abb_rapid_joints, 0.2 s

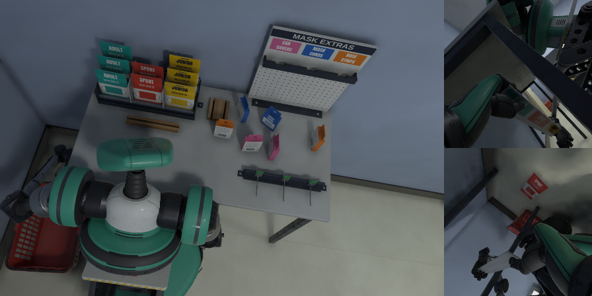R joints 23 11 -6 58 97 -85 50, 394 -67 359, 1 88 48, 1 48 -88, 32, tips 15 23 124, 21 70 126, 4 70 126, -13 71 122, -27 72 109. L joints 15 50 -14 89 151 -98 -124, 364 203 544, -7 -93 -35, 19 34 -92, 0, tips 16 -41 124, 22 -55 125, 5 -53 125, -12 -50 122, -28 -52 110. Torso joints 11. Base. Camera -126 -170 2043, 41 -7 -91, 12 -98 13
T_ROB_R: MoveAbsJ [22.6,11.4,-6.1,58.3,96.8,-85.0,50.4], vmax, fine, tool0;
T_ROB_R: g_MoveTo 31.7;
T_ROB_R: Set_thumb [15.1,23.4,124.2];
T_ROB_R: Set_index [20.7,70.2,125.6];
T_ROB_R: Set_middle [3.5,70.0,125.7];
T_ROB_R: Set_ring [-12.7,70.8,121.8];
T_ROB_R: Set_little [-27.0,72.4,108.9];
T_ROB_L: MoveAbsJ [14.6,49.8,-13.6,88.8,150.6,-97.9,-124.3], vmax, fine, tool0;
T_ROB_L: g_MoveTo 0.0;
T_ROB_L: Set_thumb [16.0,-41.2,123.8];
T_ROB_L: Set_index [22.4,-55.0,125.3];
T_ROB_L: Set_middle [4.6,-52.9,124.7];
T_ROB_L: Set_ring [-11.9,-50.3,121.6];
T_ROB_L: Set_little [-27.8,-51.8,109.7];
Set_torso [11.1];
Set_base [0.0,0.0,0.0];

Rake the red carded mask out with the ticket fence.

T_ROB_R: MoveAbsJ [20.4,12.1,-9.1,64.3,98.2,-81.6,53.8], vmax, fine, tool0;
T_ROB_R: g_MoveTo 31.6;
T_ROB_R: Set_thumb [15.2,23.8,124.2];
T_ROB_R: Set_index [20.7,70.3,125.5];
T_ROB_R: Set_middle [3.6,69.6,125.7];
T_ROB_R: Set_ring [-12.7,70.4,121.7];
T_ROB_R: Set_little [-27.0,72.1,108.9];
T_ROB_L: MoveAbsJ [14.7,49.7,-13.6,88.7,150.7,-98.1,-124.3], vmax, fine, tool0;
T_ROB_L: Set_thumb [13.9,-69.9,109.0];
T_ROB_L: Set_index [19.4,-35.1,115.9];
T_ROB_L: Set_middle [5.0,-45.6,121.4];
T_ROB_L: Set_ring [-11.1,-44.9,119.1];
T_ROB_L: Set_little [-27.8,-51.7,109.6];
Set_base [-0.1,0.0,0.0];
